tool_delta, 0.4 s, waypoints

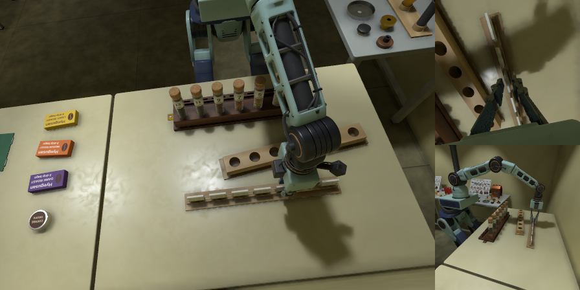R 134 669 198, 0 100 0, 9 0 -100, 23. Base. Camera 728, -7 90 44, 100 8 0

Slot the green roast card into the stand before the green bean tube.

R500500503500500500500 B500500500
